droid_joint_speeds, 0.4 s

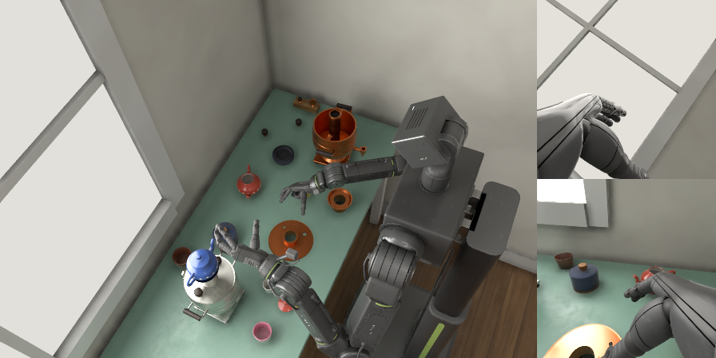R joints 5 22 -34 101 13 -42 63, 483 -46 137, 11 61 -79, 98 -18 0, 80, tips 13 -8 104, 19 83 106, 5 86 105, -8 34 56, -18 33 51. L joints 0 30 28 144 46 -46 81, 453 279 584, 68 -73 2, -70 -65 -29, 81, tips 13 10 103, 18 -89 104, 3 -90 105, -11 -90 102, -24 -88 86. Torso joints 868. Base. Camera 15 738 1748, 31 -44 -84, -89 -45 -9

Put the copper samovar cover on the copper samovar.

[-0.07, -0.17, -0.04, -0.42, -0.10, 0.43, -0.04, 0.00, 0.000, 0.000, 0.000, 0.000, 0.000, 0.000, 0.000, 0.000, 0.000, 0.000, 0.000, 0.000, 0.000, 0.000, 0.000, 0.00, 0.00, 0.00, 0.00, 0.00, 0.00, 0.00, 0.00, 0.000, 0.000, 0.000, 0.000, 0.000, 0.000, 0.000, 0.000, 0.000, 0.000, 0.000, 0.000, 0.000, 0.000, 0.000, 0.000, 0.000, 0.000, 0.000]
